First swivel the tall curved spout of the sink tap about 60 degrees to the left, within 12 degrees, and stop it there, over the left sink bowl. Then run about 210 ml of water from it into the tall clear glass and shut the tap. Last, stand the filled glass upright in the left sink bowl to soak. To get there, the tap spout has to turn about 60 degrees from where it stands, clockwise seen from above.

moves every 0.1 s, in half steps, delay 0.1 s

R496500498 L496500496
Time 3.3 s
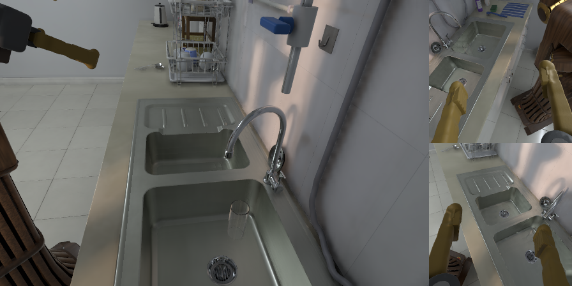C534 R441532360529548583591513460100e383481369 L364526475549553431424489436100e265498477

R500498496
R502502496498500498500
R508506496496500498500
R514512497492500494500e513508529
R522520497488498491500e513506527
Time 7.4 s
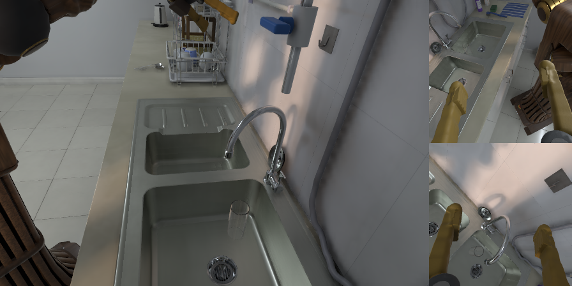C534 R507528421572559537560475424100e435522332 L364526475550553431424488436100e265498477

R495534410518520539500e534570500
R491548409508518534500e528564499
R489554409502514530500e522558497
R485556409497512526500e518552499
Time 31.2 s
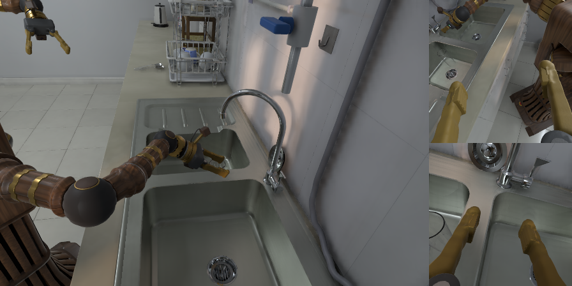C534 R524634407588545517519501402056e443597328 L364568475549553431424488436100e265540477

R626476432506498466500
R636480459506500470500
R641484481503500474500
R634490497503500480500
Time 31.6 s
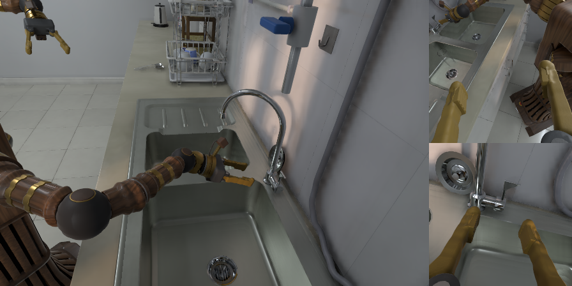C534 R542632401593532518519501402056e444598329 L364568475550553431424488436100e265540477

R622494506503498484500
R602502509
R581506512
R560510511
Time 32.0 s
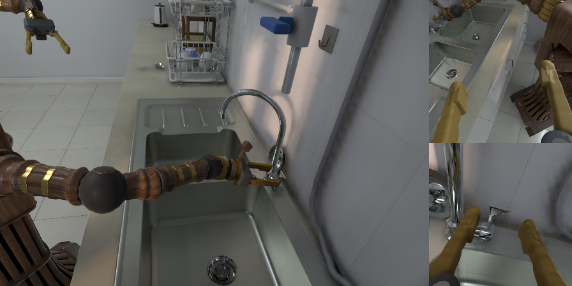C534 R562633402595525519520500402056e448597344 L364569475550553431424488436100e265540477

R540508510
R520504507
hold
hold
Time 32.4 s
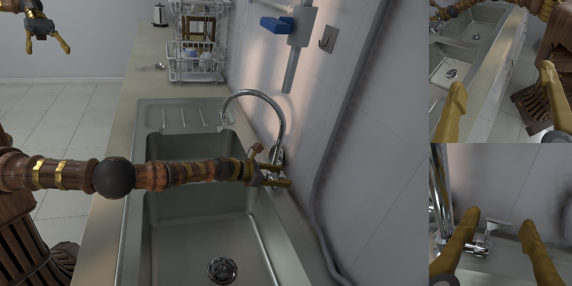C534 R566634403595525520520500402056e449598352 L364568475550553431424488436100e265540477

hold
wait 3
R492500496
hold
hold
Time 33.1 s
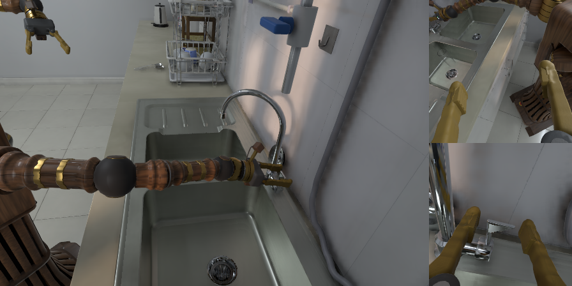C534 R567634403595525520520500402056e449598353 L364569475550553431424488436100e265540477

R492500496
hold
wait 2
R492500494500502500494
hold
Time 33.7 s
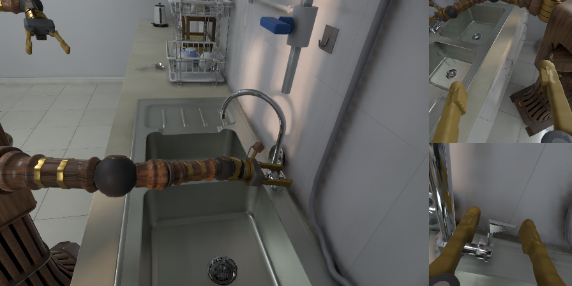C534 R567634404595525520520500402056e449598354 L364569475550553431424488436100e265540477

hold
hold
hold
R490500491498500500476
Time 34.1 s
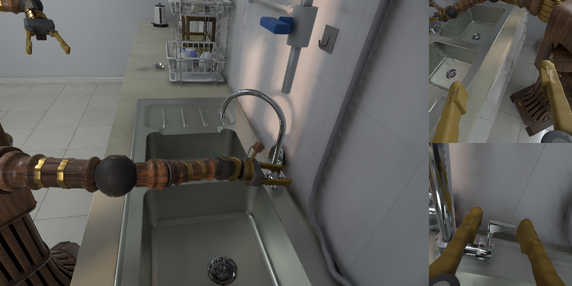C534 R567634404595525519519501402050e449598354 L364568475550553431424488436100e265540477

hold
hold
hold
hold
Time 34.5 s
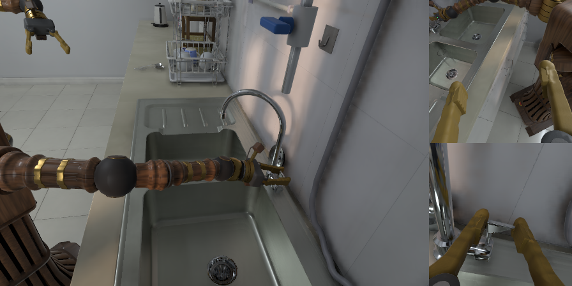C534 R567634403595525519519500402033e449598353 L364568475550553431424488436100e265540477

hold
R482500495500500500490
R466502492
R450508489
R441516487
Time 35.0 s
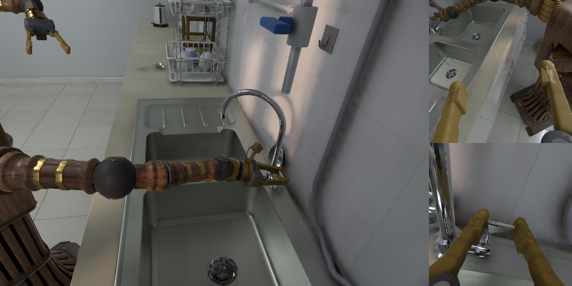C534 R564634403596524518518501402033e449598350 L364569475549553431424488436100e265540477

R444518489
R460514492
hold
hold
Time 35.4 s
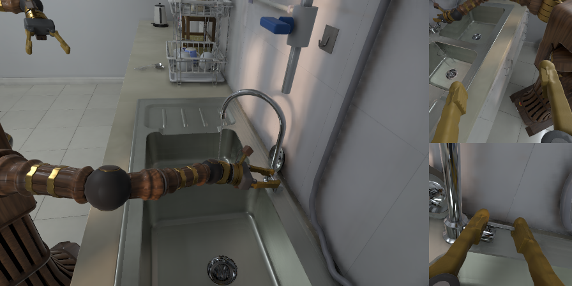C534 R558636402595524518518502402033e448598343 L364568475549553431424488436100e265540477

hold
hold
hold
hold
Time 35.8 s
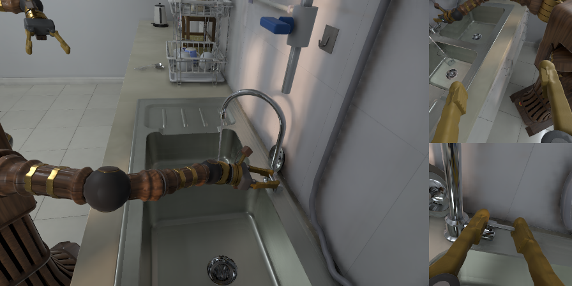C534 R558636402595524518518502402033e448598343 L364569475549553431424488436100e265540477

hold
hold
hold
hold
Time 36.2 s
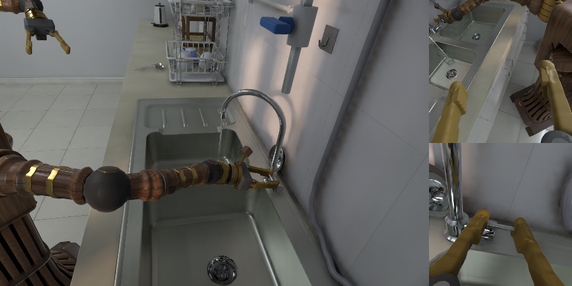C534 R558636402595524518518502402033e448598343 L364568475550553431424488436100e265540477

hold
hold
hold
hold
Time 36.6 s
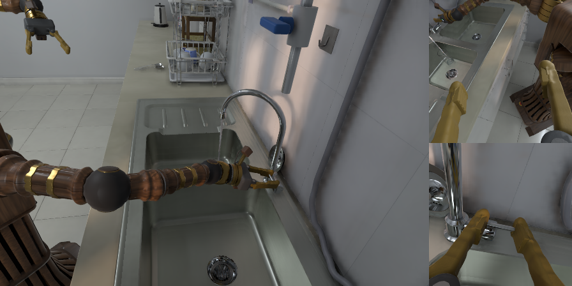C534 R558636402595524518518502402033e448598343 L364568475550553431424488436100e265540477

hold
hold
hold
hold
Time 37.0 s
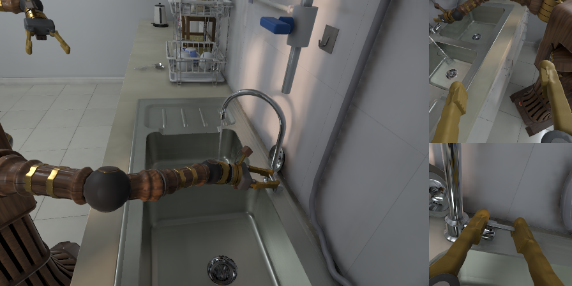C534 R558636402595524518518502402033e448598343 L364568475550553431424488436100e265540477

hold
hold
hold
hold
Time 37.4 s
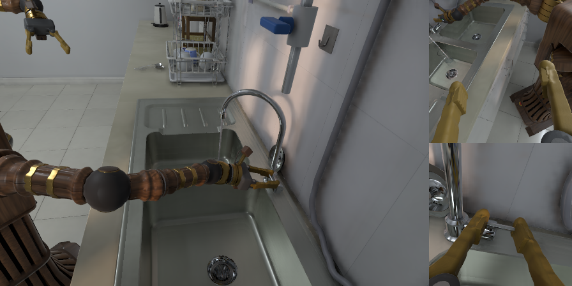C534 R558636402595524518518502402033e448598343 L364568475550553431424488436100e265540477

hold
hold
R496498498
R506492500
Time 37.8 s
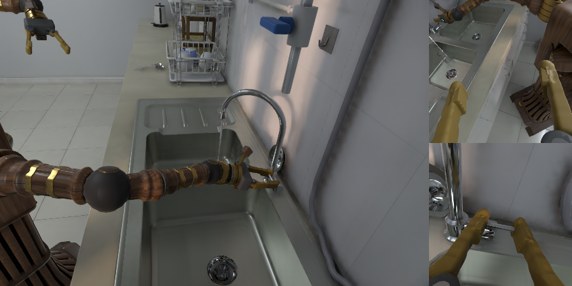C534 R558636402595524518518502402033e448598343 L364568475550553431424488436100e265540477

R514488501
R522486503
R522486503
R516490501
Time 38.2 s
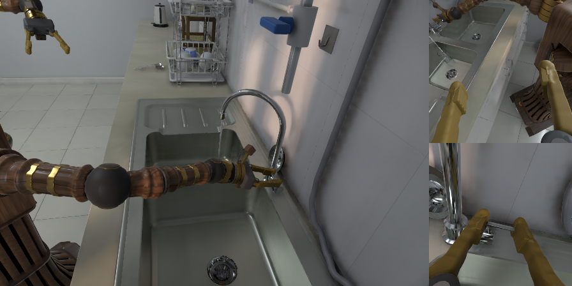C534 R561635402595525520521501402033e448598346 L363568475550553431424488436100e265540477

hold
hold
hold
hold
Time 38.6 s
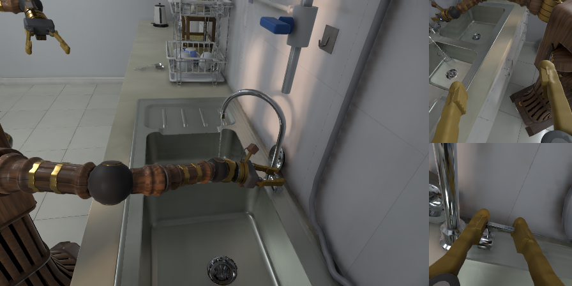C534 R562635402595525520520501402033e449598347 L364568475550553431424488436100e265540477

hold
hold
hold
hold
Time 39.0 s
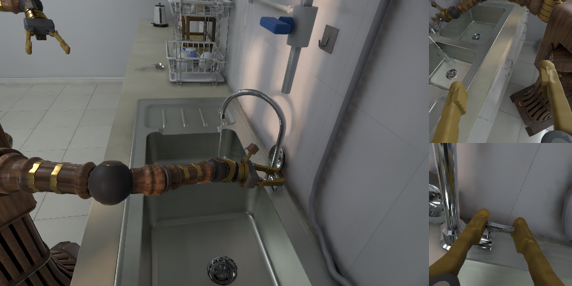C534 R562635402595525520520501402033e449598347 L364568475550553431424488436100e265540477

hold
hold
hold
hold
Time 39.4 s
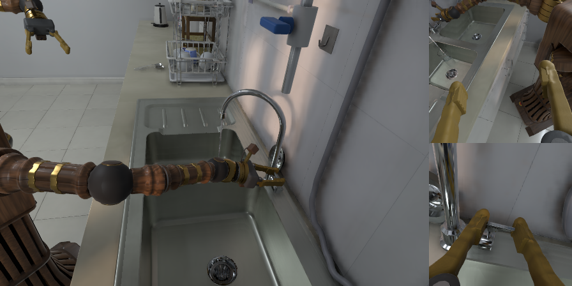C534 R562635403595525520520501402033e449598347 L364568475550553431424488436100e265540477

hold
hold
hold
hold
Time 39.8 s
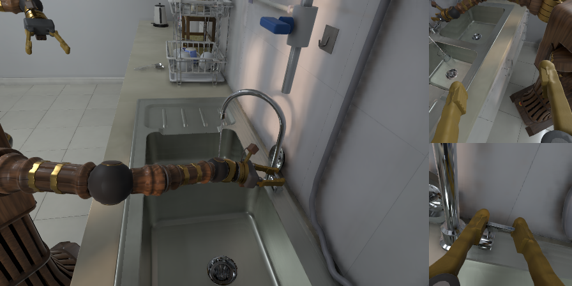C534 R562635403595525520520501402033e449598347 L364568475550553431424488436100e265540477

hold
hold
hold
hold
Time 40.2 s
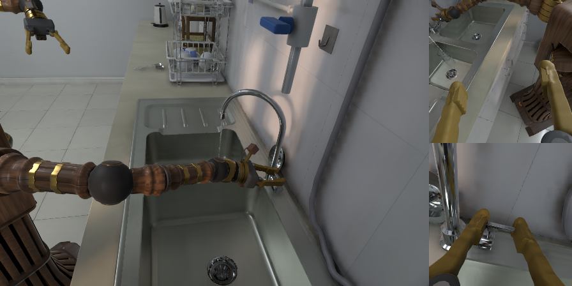C534 R562635403595525520520501402032e449598347 L364568475550553431424488436100e265540477

hold
hold
hold
hold
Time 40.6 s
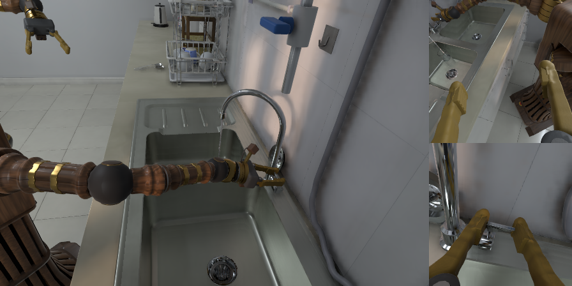C534 R562635403595525520520501402032e449598347 L364568475550553431424488436100e265540477

hold
hold
hold
hold
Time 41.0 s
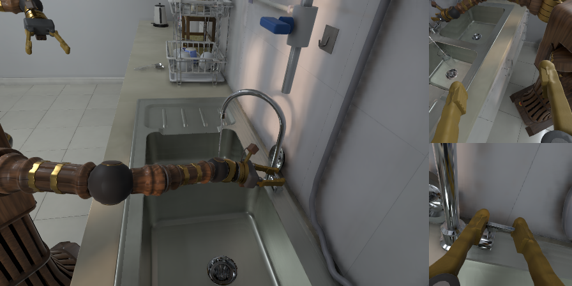C534 R562635403595525520520501402032e449598347 L364568475550553431424488436100e265540477

hold
R516498501
R532496504498502500500
R534498504
